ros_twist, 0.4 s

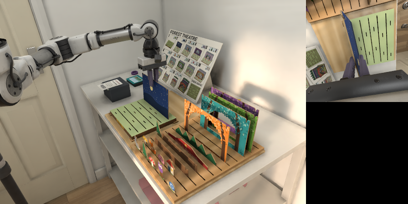R 766 117 159, -4 -1 -100, -100 0 4, 13. Base. Camera 344 -685 591, 39 77 -50, 86 -50 -9

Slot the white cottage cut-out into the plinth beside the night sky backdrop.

twist: {linear: {x: -0.007, y: -0.023, z: 0.096}, angular: {x: 0.00, y: 0.00, z: 0.02}}
gripper: {position: 0.013}
cmd_vel: {linear: {x: 0.000, y: 0.000}, angular: {z: 0.000}}
